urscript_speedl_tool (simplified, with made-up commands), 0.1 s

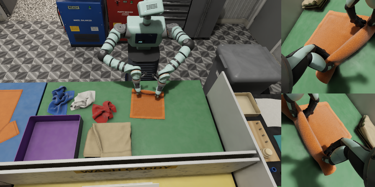R 36 1110 813, 2 94 35, 11 34 -93, 7, tips 12 30 104, 18 49 105, 3 51 105. L 186 1111 793, 2 94 34, 20 -34 92, 8, tips 13 -30 103, 18 -49 104, 3 -52 104. Base. Camera 1953, 4 81 58, 100 -5 0

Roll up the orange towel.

right: speedl(in_tool([-0.001, 0.020, -0.003, 0.49, 0.11, -0.01]), a=5)
right: rq_move(234)
right: set_thumb([0.000, 0.000, 0.000])
right: set_index([-0.012, 0.003, 0.001])
right: set_middle([0.000, 0.000, 0.000])
left: speedl(in_tool([-0.001, -0.013, -0.005, -0.47, 0.02, -0.03]), a=5)
left: rq_move(255)
left: set_thumb([0.000, 0.000, 0.000])
left: set_index([0.000, 0.000, 0.000])
left: set_middle([0.000, 0.000, 0.000])
set_base([0.000, 0.000, 0.00])
